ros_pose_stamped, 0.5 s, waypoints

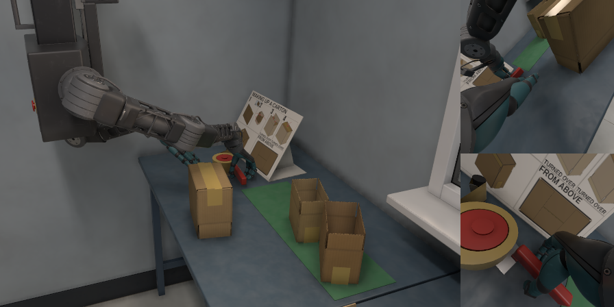R 635 23 818, -20 -2 -98, 97 10 -20, 47, tips 20 16 124, 21 75 124, 4 81 124, -13 77 120. L 368 59 889, -11 5 -99, -88 46 12, 28, tips 56 -104 74, 27 -144 97, 5 -151 105, -18 -145 97. Base. Camera -82 -1437 1652, 38 83 -41, 91 -42 1
right_pose: {position: {x: 0.6355, y: 0.0229, z: 0.8185}, orientation: {x: -0.668, y: -0.737, z: 0.078, w: 0.068}}
right_gripper: {position: 0.0472}
right_thumb: {thumb_x: 0.0205, thumb_y: 0.0161, thumb_z: 0.1239}
right_index: {index_x: 0.0208, index_y: 0.0753, index_z: 0.1236}
right_middle: {middle_x: 0.0043, middle_y: 0.0813, middle_z: 0.1238}
right_ring: {ring_x: -0.0126, ring_y: 0.0772, ring_z: 0.1203}
left_pose: {position: {x: 0.3678, y: 0.0593, z: 0.8887}, orientation: {x: 0.518, y: -0.853, z: -0.051, w: 0.033}}
left_gripper: {position: 0.0283}
left_thumb: {thumb_x: 0.0557, thumb_y: -0.1040, thumb_z: 0.0743}
left_index: {index_x: 0.0267, index_y: -0.1438, index_z: 0.0970}
left_middle: {middle_x: 0.0048, middle_y: -0.1509, middle_z: 0.1054}
left_ring: {ring_x: -0.0179, ring_y: -0.1451, ring_z: 0.0973}
base: {forward: 0.0000, left: 0.0000, turn_left: 0.000}

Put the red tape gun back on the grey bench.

right_pose: {position: {x: 0.6386, y: 0.0181, z: 0.8160}, orientation: {x: -0.668, y: -0.741, z: 0.049, w: 0.036}}
right_gripper: {position: 0.0647}
right_thumb: {thumb_x: 0.0156, thumb_y: 0.0136, thumb_z: 0.1238}
right_index: {index_x: 0.0170, index_y: 0.0999, index_z: 0.1238}
right_middle: {middle_x: 0.0039, middle_y: 0.0822, middle_z: 0.1255}
right_ring: {ring_x: -0.0126, ring_y: 0.0807, ring_z: 0.1215}
left_pose: {position: {x: 0.3670, y: 0.0593, z: 0.8884}, orientation: {x: 0.518, y: -0.853, z: -0.051, w: 0.033}}
left_gripper: {position: 0.0286}
left_thumb: {thumb_x: 0.0554, thumb_y: -0.1036, thumb_z: 0.0748}
left_index: {index_x: 0.0268, index_y: -0.1429, index_z: 0.0969}
left_middle: {middle_x: 0.0048, middle_y: -0.1538, middle_z: 0.1011}
base: {forward: -0.0001, left: 0.0000, turn_left: 0.000}
